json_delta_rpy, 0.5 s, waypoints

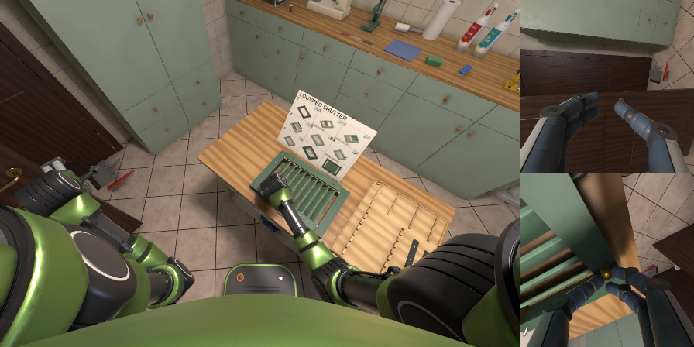R 505 -14 69, 23 37 -90, -53 82 20, 4, tips 0 -13 145, 12 14 146, -12 4 145. L 391 590 422, 64 72 -26, -20 -17 -96, 20, tips 0 19 146, 12 -18 147, -12 -18 147. Base. Camera 99 3 931, 49 1 -87, 2 -100 0

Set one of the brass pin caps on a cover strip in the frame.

{"right": {"position": {"x": -0.1, "y": 0.1, "z": 0.0}, "grip": 0.09, "thumb": {"thumb_x": 0.0, "thumb_y": -4.4, "thumb_z": 0.2}, "index": {"index_x": 0.0, "index_y": 4.7, "index_z": 0.3}, "middle": {"middle_x": 0.0, "middle_y": 4.1, "middle_z": 0.0}}, "left": {"position": {"x": -0.1, "y": -0.1, "z": 0.1}, "rotation": {"roll": 0.1, "pitch": -0.1, "yaw": 0.0}, "thumb": {"thumb_x": 0.0, "thumb_y": -0.1, "thumb_z": 0.0}, "index": {"index_x": 0.0, "index_y": 0.1, "index_z": 0.1}, "middle": {"middle_x": 0.0, "middle_y": 0.1, "middle_z": 0.1}}, "base": {"forward": 0.1, "left": 0.1, "turn_left": 0.0}}
